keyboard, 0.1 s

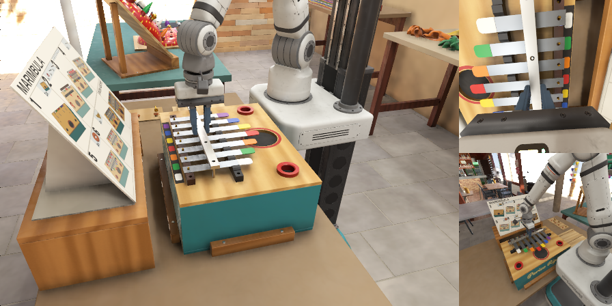R -68 410 764, 0 100 0, -97 0 -26, 20. Base. Camera 609, 1 53 85, 100 -1 0

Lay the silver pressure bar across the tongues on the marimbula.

> f2 x20
